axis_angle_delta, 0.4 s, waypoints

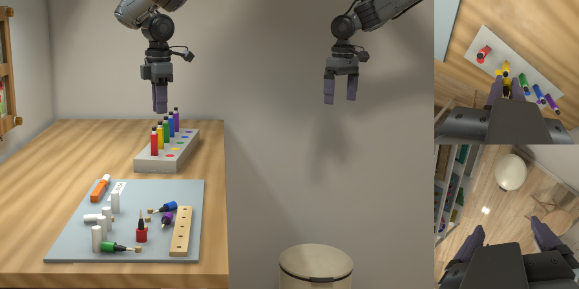R 80 -250 139, 0 0 -100, -17 -99 0, 94. L 344 237 146, 0 -1 -100, 88 -48 0, 19. Base. Camera -761 1309 437, 63 -74 -25, -76 -65 0

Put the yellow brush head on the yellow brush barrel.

left position: 0.2 0.1 -0.1; rotation: 0.02 -0.02 1.00 22.9; gripper: 1.3
